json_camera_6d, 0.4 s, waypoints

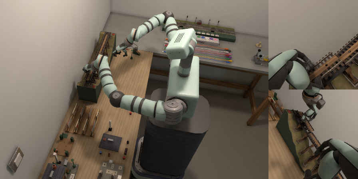R -100 -227 1701, -7 64 76, -99 2 -11, 27, tips 13 12 90, 13 67 91, 6 37 62. L -296 -109 1650, -4 50 86, 98 18 -6, 20, tips 14 -16 91, 14 -60 92, 5 -38 53. Base. Camera 1394, 7 -64 -76
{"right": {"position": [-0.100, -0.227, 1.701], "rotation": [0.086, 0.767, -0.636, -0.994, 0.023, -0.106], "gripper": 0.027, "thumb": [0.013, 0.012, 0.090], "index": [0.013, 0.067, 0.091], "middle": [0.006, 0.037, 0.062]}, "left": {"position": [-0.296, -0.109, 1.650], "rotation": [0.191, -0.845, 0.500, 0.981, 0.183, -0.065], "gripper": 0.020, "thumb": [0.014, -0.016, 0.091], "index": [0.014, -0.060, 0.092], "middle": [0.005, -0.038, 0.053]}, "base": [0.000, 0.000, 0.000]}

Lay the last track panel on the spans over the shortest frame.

{"right": {"position": [-0.100, -0.226, 1.701], "rotation": [0.085, 0.768, -0.635, -0.994, 0.023, -0.106], "gripper": 0.028, "thumb": [0.012, 0.011, 0.091], "index": [0.013, 0.067, 0.092], "middle": [0.006, 0.036, 0.061]}, "left": {"position": [-0.296, -0.106, 1.653], "rotation": [0.202, -0.862, 0.464, 0.979, 0.189, -0.076], "gripper": 0.005, "thumb": [0.013, -0.031, 0.085], "index": [0.017, -0.044, 0.084], "middle": [0.005, -0.038, 0.052]}, "base": [0.000, 0.000, 0.000]}
